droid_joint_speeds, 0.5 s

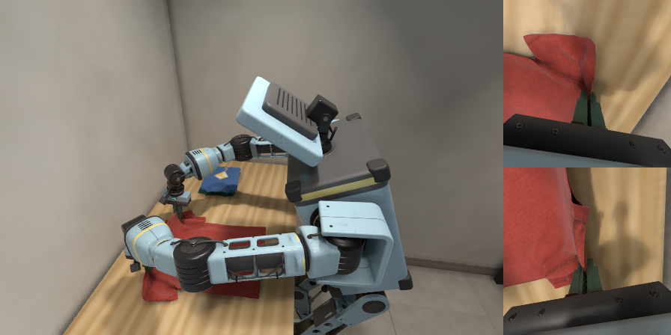R joints 103 15 -91 54 -95 76 -50, 639 -118 847, 4 8 -100, 100 0 4, 3. L joints 110 17 -107 55 -82 68 128, 644 152 842, 6 -6 -100, 100 1 5, 3. Torso joints 432. Base. Camera 205 697 1650, 11 -84 -54, -99 -14 1

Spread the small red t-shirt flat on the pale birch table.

[-0.09, -0.26, 0.02, -0.58, 0.06, -0.01, -0.33, 0.95, -0.16, -0.22, 0.04, -0.51, 0.08, 0.04, -0.30, 1.00, 0.000, 0.000, 0.000, 0.000]
